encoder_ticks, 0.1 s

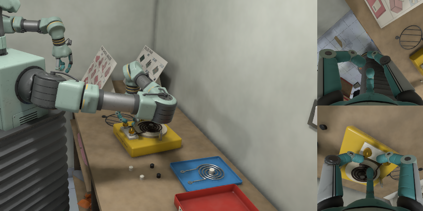R joints 74 52 -72 115 -140 122 142, 445 -260 123, 1 0 -100, 55 84 0, 33, tips 0 -25 133, 21 12 132, -21 12 132. L joints 105 44 -96 106 -123 102 -14, 535 216 239, 26 0 -97, 68 -71 18, 10, tips 0 -1 147, 16 -9 108, -17 -9 108. Torso joints 357. Base. Camera -585 -945 756, 81 44 -40, 50 -86 8
2889,2638,1231,3361,461,3442,3664,33,0,-25,133,21,12,132,-21,12,132,3248,2548,961,3259,650,3210,1887,10,0,-1,147,16,-9,108,-17,-9,108,357,0,0,2048

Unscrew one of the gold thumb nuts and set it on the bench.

2860,2654,1241,3369,450,3429,3705,33,0,-25,132,21,12,132,-21,12,132,3248,2547,960,3257,650,3210,1886,10,0,-1,147,16,-10,109,-17,-9,108,357,0,0,2048
